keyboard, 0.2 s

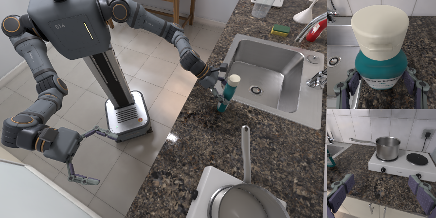R -172 420 93, 91 33 -24, -25 0 -97, 106. L 247 578 396, 74 57 -35, -42 -1 -91, 74. Camera 692, -5 86 50, 100 6 0

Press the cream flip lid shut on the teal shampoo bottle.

L> d1 f7 x18
